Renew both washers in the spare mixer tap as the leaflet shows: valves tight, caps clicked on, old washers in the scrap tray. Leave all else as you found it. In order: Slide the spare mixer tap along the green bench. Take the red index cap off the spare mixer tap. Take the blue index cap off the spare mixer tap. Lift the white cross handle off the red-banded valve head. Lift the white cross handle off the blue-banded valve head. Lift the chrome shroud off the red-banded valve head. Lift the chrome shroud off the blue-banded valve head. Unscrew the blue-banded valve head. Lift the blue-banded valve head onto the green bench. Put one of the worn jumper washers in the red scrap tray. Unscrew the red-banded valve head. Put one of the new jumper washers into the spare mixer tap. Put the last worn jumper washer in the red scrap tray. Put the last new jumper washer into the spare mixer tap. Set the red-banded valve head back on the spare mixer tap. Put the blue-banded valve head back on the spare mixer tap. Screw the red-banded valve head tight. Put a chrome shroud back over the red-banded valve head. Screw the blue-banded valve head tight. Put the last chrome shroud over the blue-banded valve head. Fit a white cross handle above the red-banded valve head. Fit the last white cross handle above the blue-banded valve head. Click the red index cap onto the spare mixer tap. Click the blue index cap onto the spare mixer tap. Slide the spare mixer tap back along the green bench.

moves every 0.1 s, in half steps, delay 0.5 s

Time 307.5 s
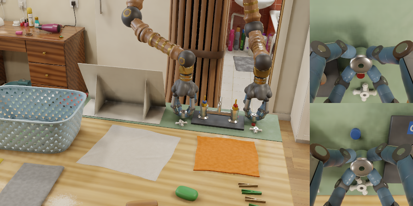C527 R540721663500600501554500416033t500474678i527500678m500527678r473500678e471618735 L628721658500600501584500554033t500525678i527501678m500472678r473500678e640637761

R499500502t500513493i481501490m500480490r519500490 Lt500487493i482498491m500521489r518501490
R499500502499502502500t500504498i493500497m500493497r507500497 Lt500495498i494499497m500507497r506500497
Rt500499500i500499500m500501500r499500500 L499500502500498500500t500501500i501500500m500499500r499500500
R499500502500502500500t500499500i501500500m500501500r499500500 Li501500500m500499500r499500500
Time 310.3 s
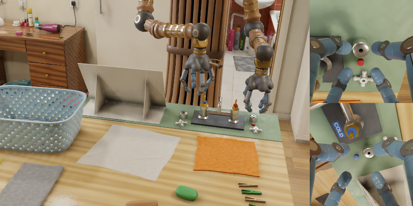C527 R555686661500600501401500488059t500461679i540499679m500539679r461500679e487625741 L628709658500600500583500556053t500537678i536500678m500464679r463500679e640637762

hold
hold
hold
hold
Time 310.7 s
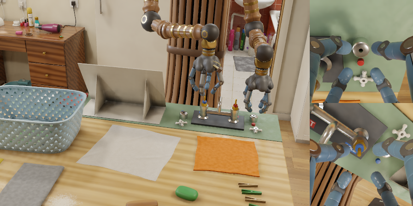C527 R564687659500600501408499540059t500461679i540499679m500539679r461500679e496624739 L628709658500600500583500556053t500537678i536500678m500464679r463500679e640637762

hold
L499498502
L497498500
hold
hold
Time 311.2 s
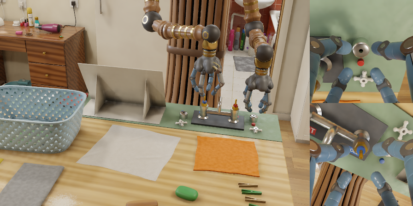C527 R564688659500600500411500546059t500461679i540499679m500539679r461500679e497625739 L628708658500600500583500556053t500537678i536500678m500464679r463500679e640637762

hold
R499532504t500505500i496501500m500495500r504500500
R499564504501498498500
R499566504t500505500i496500500r504500500
R499550504t500505500i496500500m500495500r505500500
R499532504t500505500i496500500m500495500
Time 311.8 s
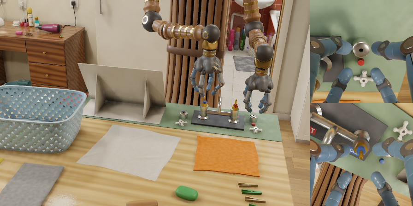C527 R564688659500600500411500546059t500461679i540499679m500539679r461500679e497625739 L628709658500600500583500556053t500537678i536500678m500464679r463500679e640637761

R497516503t500505500i496500500m500495500r505500500
R499506502t500505500i495500500m500495500r505500500
R499502504497498500500t500505500i496500500m500495500r505500500
Rt500505500i495500500m500495500r505500500
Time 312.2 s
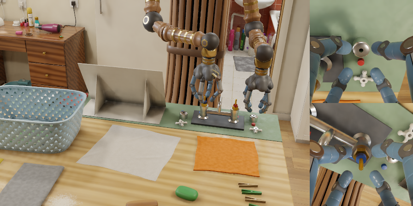C527 R564698659500600501411500545050t500465679i536500679m500535679r464500679e499625740 L628708658500600500583500556053t500537678i536500678m500464679r463500679e640637761

R499498504500498500500t500505500i495500500m500495500r505500500
R499498502t500505500i495500500m500495500r505500500
Rt500505500i495500500m500495500r505500500
Rt500499500i495500500m500494500r505500500
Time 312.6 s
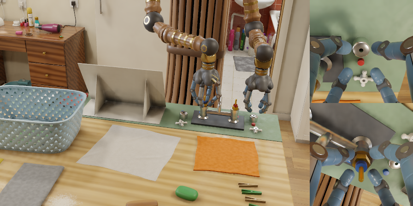C527 R564703659500600501411500545039t500472679i532500679m500530679r469500679e499625741 L628709658500600500583500556053t500537678i536500678m500464679r463500679e640637761

Ri495500500m500499499r505500500
R497498503500498500500t500508497i492500496m500490495r509500496
R499500502500490500500t500521490i477500486m500475485r524501485
R499500502500480500500t500529482i463500473m500462473r537501472e492492488
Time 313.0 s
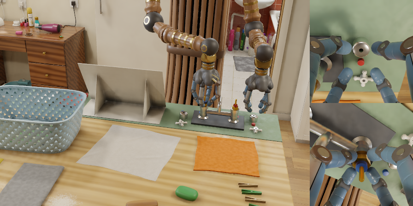C527 R564703660500600500410500544027t500477679i526500679m500524679r475500679e499626741 L628709658500600500583500556053t500537678i536500678m500464679r463500679e640637761

R497498503500468500500t500530480i460499470m500458469r540501469
R497496503500454500500m501459470r539502471
R497496503500438500500t500528481i462495472r539504471
R499496504500424500500i463493473m506460470r540507470 L499496504
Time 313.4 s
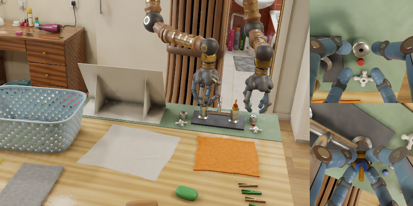C527 R564703660500600500410500543026t500477679i523500680m500523679r478499680e499626741 L628709658500600500583500556053t500537678i536500678m500464679r463500679e640637761

R499496504500408500500i464491473r539509471e481484476
R499496504500398500500r540509470
R497496503500394500500
R499496502500394500500e477478471
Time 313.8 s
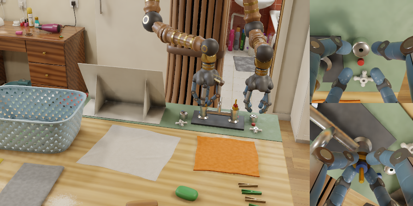C527 R564704659500600500402500521020t500481678i520505677m496521678r479496678e497625739 L628709658500600500583500556053t500537678i536500678m500464679r463500679e640637761

R499496502500396500500m501460471r538506472
R499496502501396498500
R500496500501396498500e479472465
R500496500500396500500
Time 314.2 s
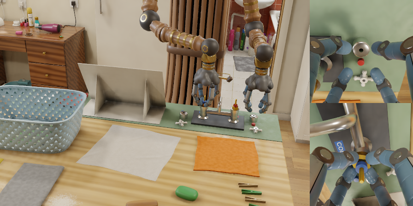C527 R564704660499600500410500456021t500480678i521503678m499521678r479498678e494622736 L628708658500600500583500556053t500537678i536500678m500464679r463500679e640637762

R499496502500396500500
R502496501500396500500e484466466
R502496501500396500500
R500496503501396498500
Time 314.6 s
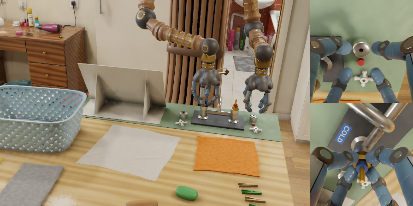C527 R564704660500600500470500405021t500480678i522502678m501521678r480499678e489618730 L628708658500600500583500556053t500537678i536500678m500464679r463500679e640637761

R500496503501396498500t500529481i462494473m500460471r538507472e491466467
R500496503500396500500
R502496504500398500500
R502496504500400500500e497466469
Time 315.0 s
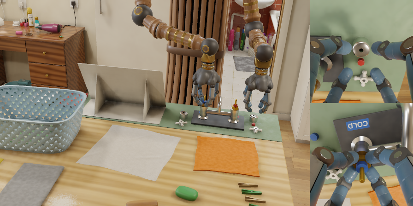C527 R564704660500600499548500412021t500480678i522501678m501521678r480499678e484612724 L628708658500600500583500556053t500537678i536500678m500464679r463500679e640637762

R500496503500402500500
R499496504500402500500
R499496504500400500500e502466473
R499496504500400500500
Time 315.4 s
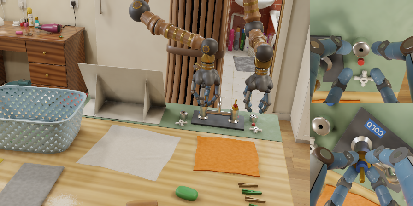C527 R564704659500600500596500473021t500480678i522501678m501521678r480500678e481605717 L628708658500600500583500556053t500537678i536500678m500464679r463500679e640637762

R499496504500402500500
R499496504500402500500e506468477
R499496504500400500500
R499496504500400500500
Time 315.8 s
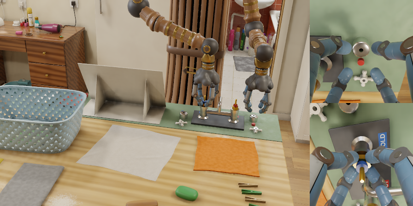C527 R564703659500600500588500548021t500480678i522501678m501521678r480500678e480598711 L628708658500600500583500556053t500537678i536500678m500464679r463500679e640637762

R497496503500402500500t500529480i462493473m498460471r537507473
R497496503501402498500e508472481
R497496503500402500500e512464476
R497496503500404500500e522442467
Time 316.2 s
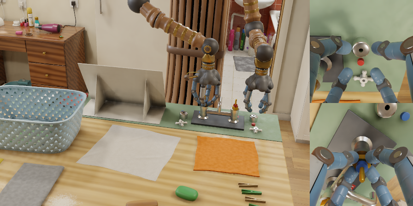C527 R564703659500600500531500595021t500480678i522501678m501521678r480500678e481591706 L628708658500600500583500556053t500537678i536500678m500464679r463500679e640637762

R497496503500416500500e524446471
R499496502500454500500
hold
hold
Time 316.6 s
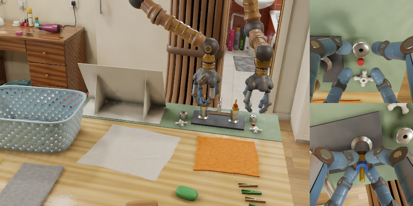C527 R564703659500600500456500590021t500480678i522501678m501521678r480500678e482585702 L628708658500600500583500556053t500537678i536500678m500464679r463500679e640637762

R497496500500500500500
Ri462494473m497460471r536508474
hold
Rt500520488i474496484m498472483r525503484
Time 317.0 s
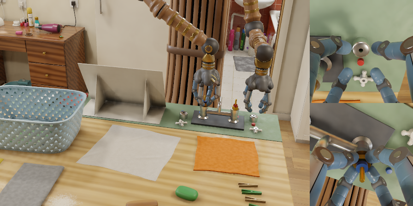C527 R564703660500600500414500551021t500480678i522501678m501521678r480500678e485576697 L628708658500600500583500556053t500537678i536500678m500464679r463500679e640637762

Rt500505498i493499497m499493497r506501497
R497496503500502500500t500499500i501500500m500501500r499500500
Rt500499500i501500500r499500500
R499498502500504500500t500499499i501500499m500501499r499500499
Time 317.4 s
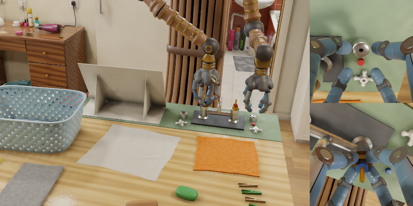C527 R564703660500600500414500551021t500480678i522501678m501521678r480500678e485576697 L628708658500600500583500556053t500537678i536500678m500464679r463500679e640637762

R499498502500506500500t500498499i502500499m500502499r498501499
R499498502500516500500t500493499i507499499m500506499r494501499
R497498503500536500500t500490500i508499500m499509500r491501500
R499498504500558500500t500493500i505499501m499506500r493500501
R500498503498580499500i502500501m499503501e485538521
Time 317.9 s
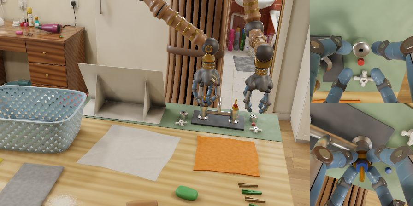C527 R564703660500600500415500552026t500478679i524501679m501523679r478499679e485576697 L628708658500600500583500556053t500537678i536500678m500464679r463500679e640637762

R497500503498592499500
R497500503500596500500
R499498502500596500500
R500500503500596500500
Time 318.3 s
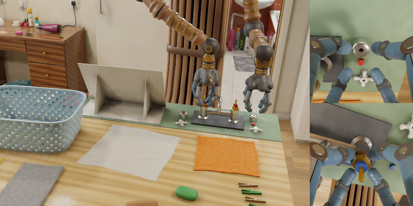C527 R564703659499600501427499568041t500470678i530500678m501530678r471500678e485577697 L628708658500600500583500556053t500537678i536500678m500464679r463500679e640637762

R500498503499596502500e500524516
R500498503499596502500
R499498504500596500500e500524516
R497500503500596500500
